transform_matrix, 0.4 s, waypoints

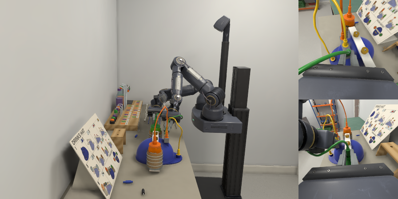R 452 373 176, 1 96 -29, 100 -1 1, 12. L 383 484 156, 26 75 -61, 94 -34 -2, 12. Base. Camera 427 1903 648, 4 -98 -22, -100 -5 2
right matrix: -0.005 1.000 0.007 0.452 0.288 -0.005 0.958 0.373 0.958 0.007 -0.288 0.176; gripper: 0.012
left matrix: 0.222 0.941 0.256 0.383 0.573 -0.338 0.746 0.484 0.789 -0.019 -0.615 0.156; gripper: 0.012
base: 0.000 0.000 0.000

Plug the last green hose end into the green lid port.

right matrix: -0.004 1.000 0.009 0.451 0.318 -0.008 0.948 0.374 0.948 0.007 -0.317 0.150; gripper: 0.000
left matrix: 0.230 0.941 0.249 0.383 0.581 -0.338 0.740 0.486 0.781 -0.026 -0.624 0.138; gripper: 0.000
